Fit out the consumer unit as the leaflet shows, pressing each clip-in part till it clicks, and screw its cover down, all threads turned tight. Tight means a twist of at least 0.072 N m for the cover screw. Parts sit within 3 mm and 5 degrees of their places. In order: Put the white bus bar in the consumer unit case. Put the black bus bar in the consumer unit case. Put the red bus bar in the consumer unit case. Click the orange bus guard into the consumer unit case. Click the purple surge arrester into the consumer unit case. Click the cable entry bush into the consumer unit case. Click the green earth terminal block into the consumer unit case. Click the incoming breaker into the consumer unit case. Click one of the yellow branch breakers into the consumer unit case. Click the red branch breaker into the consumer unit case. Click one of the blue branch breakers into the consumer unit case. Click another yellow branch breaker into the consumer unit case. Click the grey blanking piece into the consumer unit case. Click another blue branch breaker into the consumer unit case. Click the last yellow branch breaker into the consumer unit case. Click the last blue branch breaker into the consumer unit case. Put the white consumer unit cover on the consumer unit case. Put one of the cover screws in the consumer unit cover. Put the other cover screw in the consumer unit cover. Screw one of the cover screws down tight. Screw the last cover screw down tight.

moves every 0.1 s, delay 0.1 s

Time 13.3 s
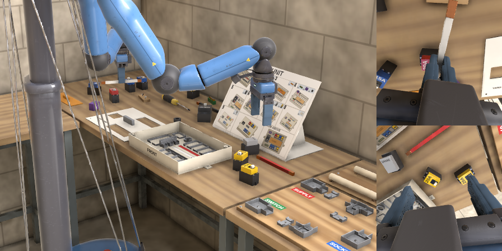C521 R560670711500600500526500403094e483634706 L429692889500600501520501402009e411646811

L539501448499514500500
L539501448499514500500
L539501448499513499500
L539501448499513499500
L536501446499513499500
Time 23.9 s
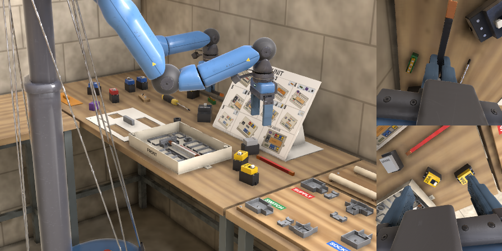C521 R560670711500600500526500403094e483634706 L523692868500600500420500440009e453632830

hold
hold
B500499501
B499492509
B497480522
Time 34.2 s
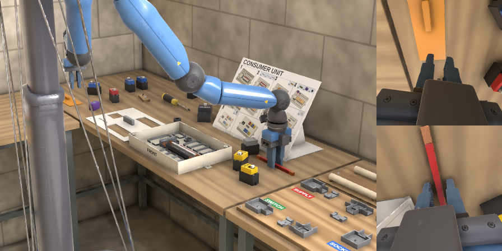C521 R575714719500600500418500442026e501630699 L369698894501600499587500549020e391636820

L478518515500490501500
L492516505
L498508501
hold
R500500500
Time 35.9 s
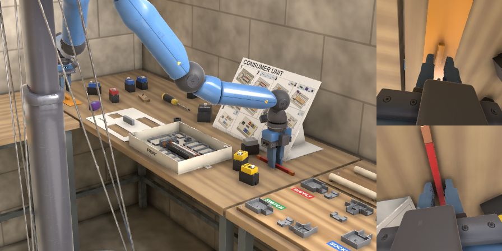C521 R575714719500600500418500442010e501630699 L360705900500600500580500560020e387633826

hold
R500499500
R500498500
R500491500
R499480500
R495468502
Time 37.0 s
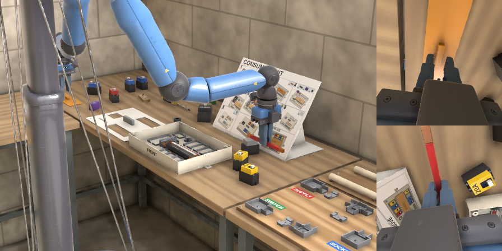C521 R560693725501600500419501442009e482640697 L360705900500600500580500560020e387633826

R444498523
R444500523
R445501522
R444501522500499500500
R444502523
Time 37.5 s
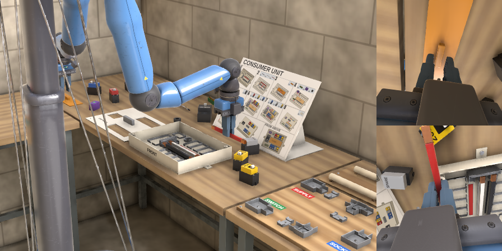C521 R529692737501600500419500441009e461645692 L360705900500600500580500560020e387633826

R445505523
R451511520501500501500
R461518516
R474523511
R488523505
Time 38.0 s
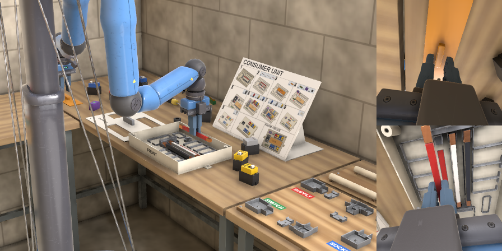C521 R503698747501600500420500441009e452646686 L360705900500600500580500560020e387633826

R497517501
R500507500
R500501500
hold
hold
R500504500
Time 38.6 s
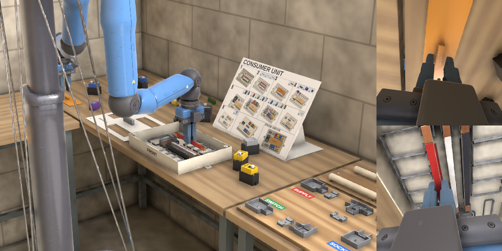C521 R501704748500600500419500441009e452646685 L360705900500600500580500560020e387633826

R500509500
R500510500
R500508500
R500506500
R500505500
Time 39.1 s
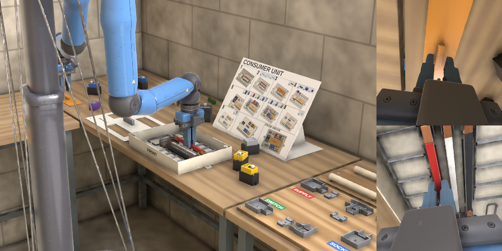C521 R501709748500600500419500441009e452646685 L360705900500600500580500560020e387633826

R500504500
R500504499
R500503499
R500502500
hold
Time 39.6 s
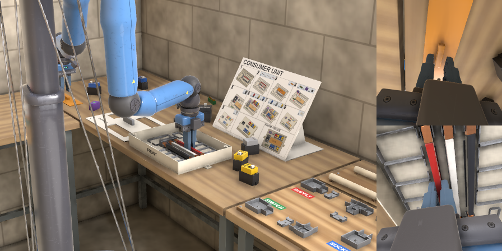C521 R502711748500600500419500441009e452646686 L360705900500600500580500560020e387633826

R499502500
hold
hold
R500502500500500500511 L500500500500499500510
hold
hold
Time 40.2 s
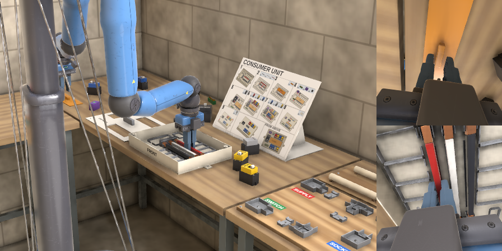C521 R502711748500600500419500441009e452646685 L360705900500600500579500561020e387633826

hold
hold
hold
R500495499
R500483498
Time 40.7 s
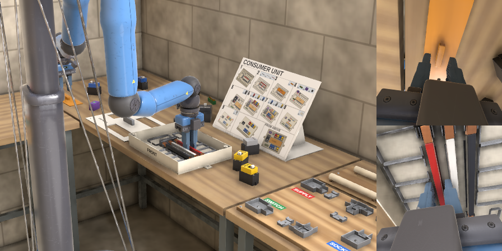C521 R502711748500600500419500441020e452646685 L360705900500600500579500561030e387633826

R504474488500496500500 L500499500
R510470471500489500500
R515473457500484500500
R517479449499482500500
R519484446499481500500
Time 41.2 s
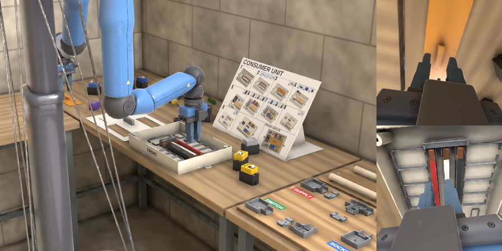C521 R507697734500600501431501427020e446646680 L360705900500600500579500561030e387633826

R520486446499481500500
R519487446499481500500
R519487445499480500500
R519487444499480500500
R520486444499480500500
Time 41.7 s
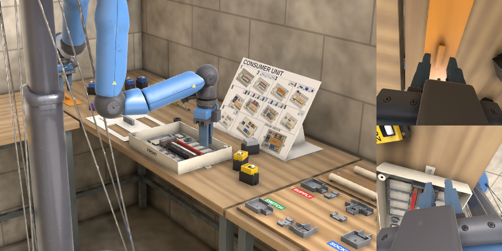C521 R517689704500600501463501407020e442645683 L360705900500600500579500561030e387633826

R520487445499481500500
R519487447499482500500
R516489455499484500500
R511492467499488500500
R507496480499493500500
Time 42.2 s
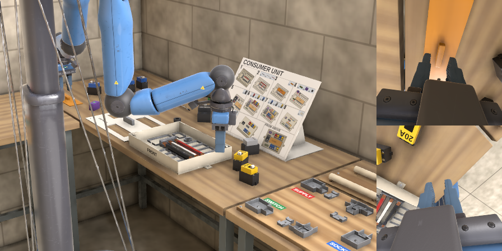C521 R527683677500600501495501400020e451646685 L360705900500600500579500561030e387633826

R503498492
hold
hold
hold
hold
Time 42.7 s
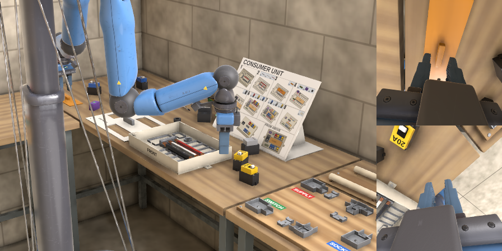C521 R528682674500600500499500400020e453646685 L360705900500600500579500561030e387633826

hold
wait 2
L501509499
L502518499500501500500
L502519500
L501515501501500500500
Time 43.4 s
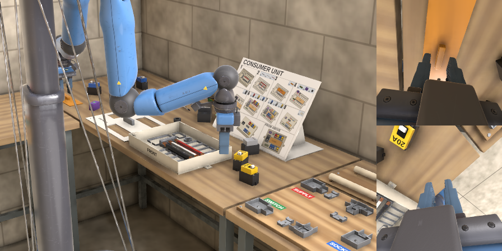C521 R528682673500600500499500400020e453646685 L360710900500600499580500560030e387632827

L500508500
hold
hold
L500500500
hold
L500500500500500500470
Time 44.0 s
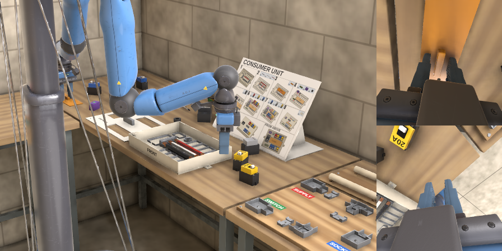C521 R528682673500600500499500400020e453646685 L360713900500600500580500560030e387632828

hold
hold
hold
hold
hold
hold
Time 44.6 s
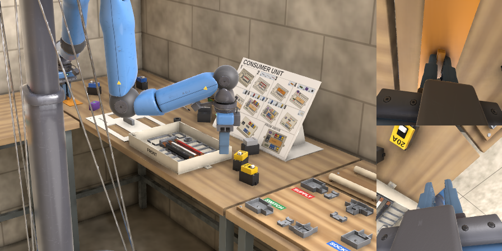C521 R528682673500600500499500400020e453646685 L360713900500600500580500560011e387632827

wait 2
L500498500
L500496500
L500485500
L502472499
L510461493500502500500
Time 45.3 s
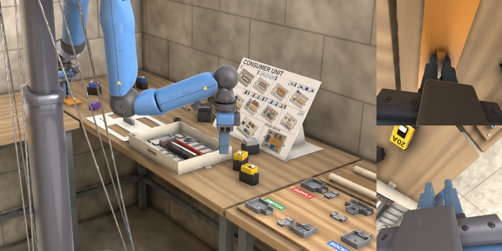C521 R528682674500600500499500400020e453646685 L360709900500600501580500560011e388633825

L522457485499505500500
L536467475499514500500
L546481468499523500500
L551492465499527500500
L553498464500528499500
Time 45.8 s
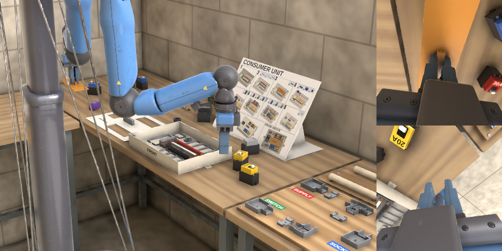C521 R528682673500600500499500400020e453646685 L378692888499600500593501538011e398642808

L553501464500528499500
L553501464499529499500
L553501464499529500500
L553501464500529500500
L553501464500529499500
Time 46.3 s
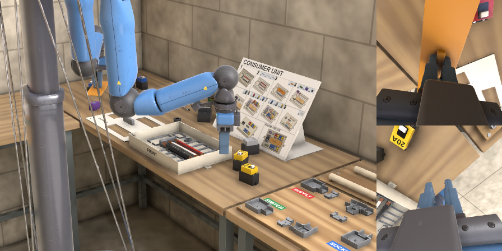C521 R528682674500600500499500400020e453646685 L407692868499600500599501485011e404646787

L552501464499529499500
L552501463499528499500
L551501462499528499500
L549501460499529500500
L547500457500529500500
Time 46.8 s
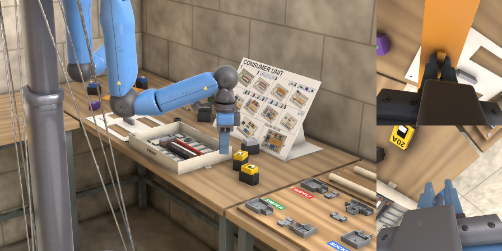C521 R528682673500600500499500400020e453646685 L436692848499600500577500436011e401646777

L544500453500529499500
L540501450499529499500
L536501447499529499500
L532500445499528499500
L529501443499528499500
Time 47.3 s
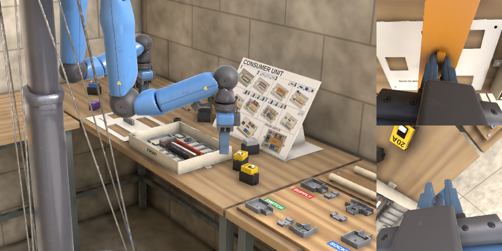C521 R528682673500600500499500400020e453646685 L458692821499600501531501405011e393645775

L529501443499529500500
L529500443499529500500
L528500443499528500500
L528501442499529500500
L529501442499529500500
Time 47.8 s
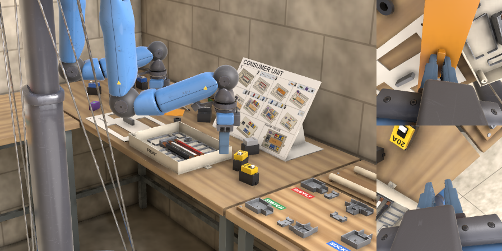C521 R528682674500600500499500400020e453646685 L474692790499600501478501402011e397646781

L529500442499529500500
L528501442499528500500
L528503442499528499500
L528506443499527499500
L524512451499521500500
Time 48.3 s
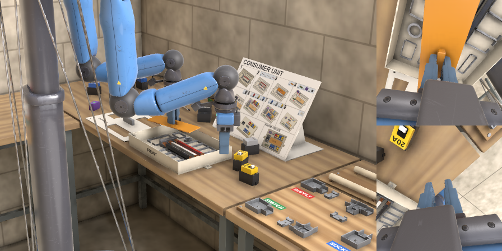C521 R528682673500600500499500400020e453646685 L489693758500600501431501428011e415645778

L519518461499513500500
L511522477499506500500
L504522491
L501513498
L500504499
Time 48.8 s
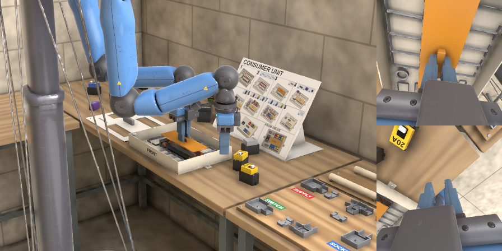C521 R528682673500600500499500400020e453646685 L496703744499600500420499440011e422644774

hold
L500500500
hold
L500501500
L499503501
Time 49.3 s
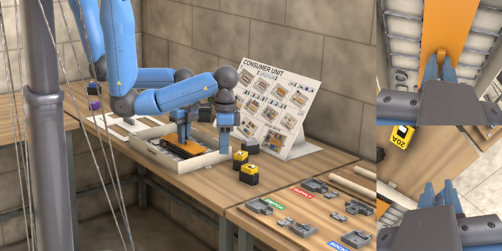C521 R528682673500600500499500400020e453646685 L496703744500600500420500440011e422644774

L500505501
L500507500
L500507499
L500507500
L500508501
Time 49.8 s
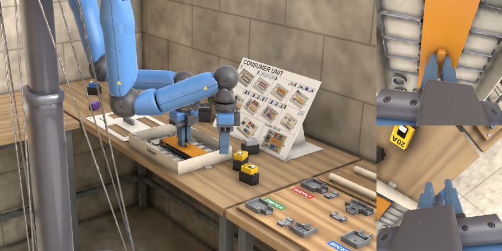C521 R528682673500600500499500400020e453646685 L496707744500600500420500441011e422644774

L499510501
L499513501
L500515501
L500516501
R503501500500500500500 L500515501
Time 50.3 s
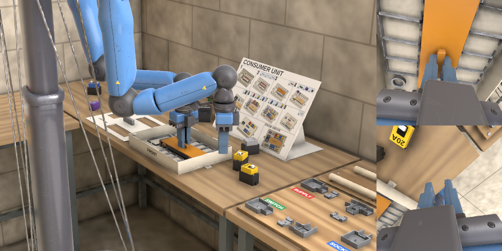C521 R527682674500600500499500400020e452646685 L496707744500600500420500441011e423643774

L500511501
L499505501
L500501501
L500497501
L500496501
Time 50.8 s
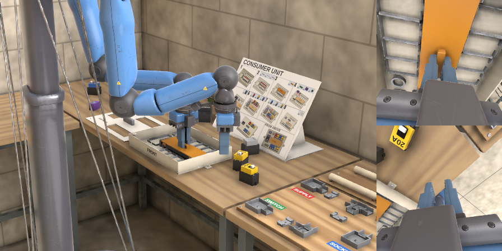C521 R528682673500600501499501400020e453646685 L496707744500600500420500441011e422644774

R499499500
hold
hold
L500496501500500500533
hold
hold
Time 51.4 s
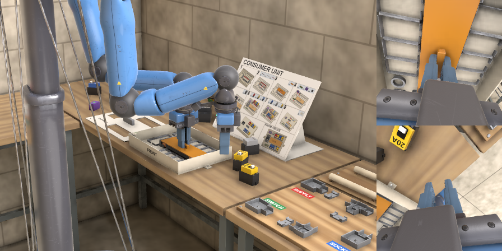C521 R528682673500600501499501400020e453646685 L496706744500600500420500441021e422644774

hold
hold
hold
L500499500
L498488503500499500500
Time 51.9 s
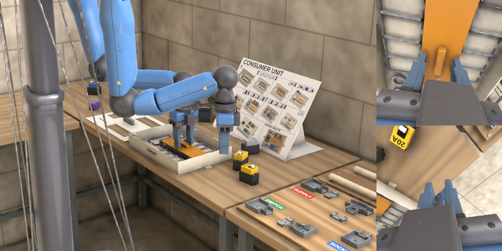C521 R528682673500600500499500400020e452646685 L496706744500600500420500441044e422644774

L494478510500497500500
L484480528500489500500
L474487546501481500500
L469493554500478500500
L468498556500477500500
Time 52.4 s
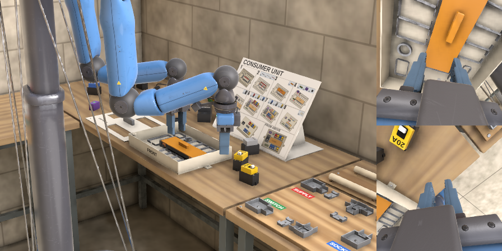C521 R528682673500600501499501400020e452646685 L486697762500600500437500423044e408646781

L467501556501476500500
L468501556501476501500
L468500556501477501500
L468500556501477500500
L467501556501476500500
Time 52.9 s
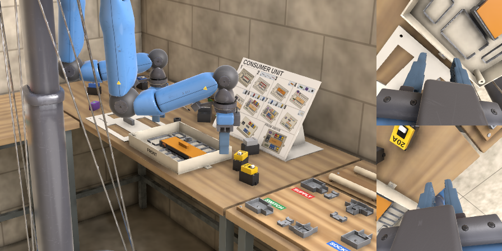C521 R528682673500600501499501400020e452646685 L468697793500600500477500403044e390645779

L468501556501476500500
L468501557501477500500
L468501557501477501500
L467501555501476501500
L465500555501476501500
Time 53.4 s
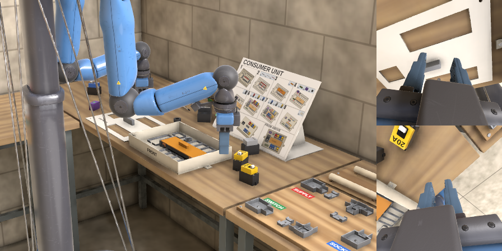C521 R528682673500600501499501400020e452646685 L450697824500600499522499402044e391644770

L462500553501477501500
L457501549501477501500
L453500544501476501500
L449500540501476501500
L446500537501477501500
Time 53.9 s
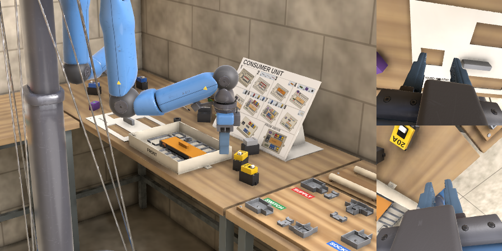C521 R528682673500600501499501400020e452646685 L426697849500600500562500422044e401646774

L445501535500477501500
L445502534500477501500
L449503531501478501500
L464508522501484501500
L480512512500491501500
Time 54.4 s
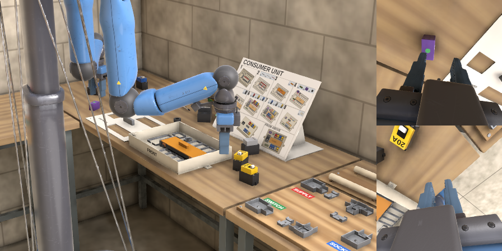C521 R528682674500600500499500400020e452646685 L399699865500600500587500451044e403646786

L491508505500496501500
L498502501
L500500500
hold
hold
